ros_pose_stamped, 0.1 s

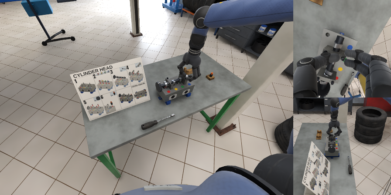R 728 -417 974, 0 0 -100, -87 -50 0, 11, tips 0 -18 159, 15 15 160, -15 17 161. Base. Head -12 49. Camera 133 -24 1540, 64 -13 -76, -21 -98 0
pose: {position: {x: 0.7281, y: -0.4166, z: 0.9738}, orientation: {x: -0.866, y: 0.501, z: 0.001, w: 0.001}}
gripper: {position: 0.0113}
thumb: {thumb_x: 0.0000, thumb_y: -0.0177, thumb_z: 0.1590}
index: {index_x: 0.0152, index_y: 0.0154, index_z: 0.1600}
middle: {middle_x: -0.0152, middle_y: 0.0168, middle_z: 0.1606}
base: {forward: 0.0000, left: 0.0000, turn_left: 0.000}
head: {pan: -0.209, tilt: 0.855}

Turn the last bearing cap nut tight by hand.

pose: {position: {x: 0.7300, y: -0.4138, z: 0.9740}, orientation: {x: -0.952, y: 0.305, z: 0.002, w: 0.001}}
gripper: {position: 0.0117}
index: {index_x: 0.0152, index_y: 0.0157, index_z: 0.1601}
middle: {middle_x: -0.0152, middle_y: 0.0165, middle_z: 0.1606}
